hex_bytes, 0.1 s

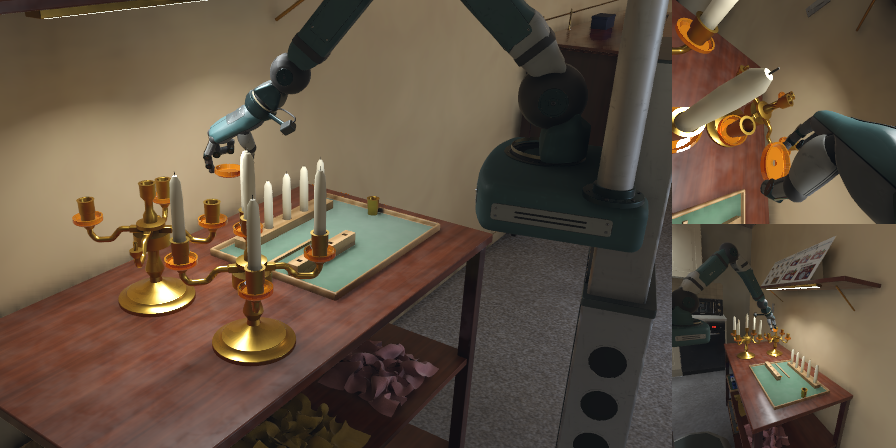R -206 475 1372, -8 94 33, -99 -3 -16, 33, tips 15 15 124, 15 80 125, 7 44 63. Base. Camera 1503, 1 40 92, 100 -2 0

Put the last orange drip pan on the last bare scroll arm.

8A692777B7E180C796D01800800800800800800800800800800800800
